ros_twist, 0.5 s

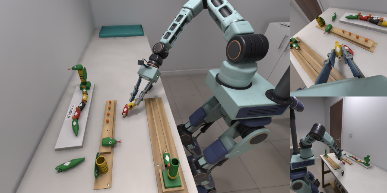R 474 -45 83, 52 57 -64, 74 -68 0, 26. Base. Camera 478 553 589, -7 -77 -63, -100 10 -1

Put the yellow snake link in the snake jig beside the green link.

twist: {linear: {x: -0.097, y: 0.182, z: -0.003}, angular: {x: 0.00, y: 0.01, z: 0.69}}
gripper: {position: 0.024}
cmd_vel: {linear: {x: 0.000, y: 0.000}, angular: {z: 0.000}}
